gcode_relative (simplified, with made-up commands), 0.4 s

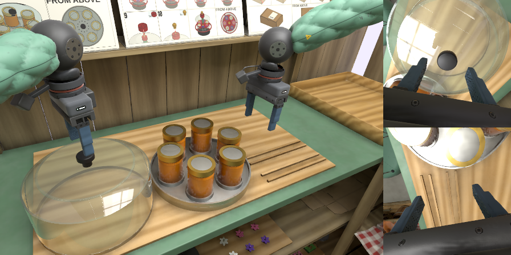R 675 -146 181, 0 4 -100, 100 9 0, 83. L 714 330 217, -1 -1 -100, 97 26 -1, 66. Base. Camera 191 332 559, 74 -39 -54, -45 -89 3

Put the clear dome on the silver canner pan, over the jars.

T1 G91 G1 X-15.3 Y-96.5 Z6.5
T2 G91 G1 X-0.3 Y0.3 Z0.1
